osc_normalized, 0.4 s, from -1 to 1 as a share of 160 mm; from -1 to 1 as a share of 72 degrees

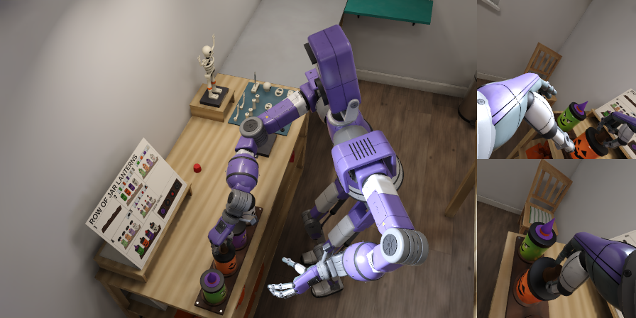R 542 192 162, 1 -2 -100, 88 47 0, 24, tips 15 20 124, 15 74 126, 6 44 73, -10 40 65. L 376 363 216, 71 -60 -38, -64 -77 0, 96, tips 15 9 124, 21 -103 125, 4 -103 125, -12 -103 121. Base. Camera 560 935 1552, -9 -63 -77, -98 21 -6

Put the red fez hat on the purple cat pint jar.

[-0.004, -0.027, 0.203, 0.000, 0.000, 0.000, 0.30, 0.001, -0.018, 0.000, 0.002, 0.017, 0.000, 0.000, 0.000, 0.000, -0.001, 0.000, 0.006, 0.000, 0.000, 0.000, 0.000, 0.000, 0.000, -1.00, 0.000, 0.000, 0.000, 0.000, 0.000, 0.000, 0.000, 0.000, 0.000, 0.000, 0.000, 0.000, 0.000, 0.000, 0.000]
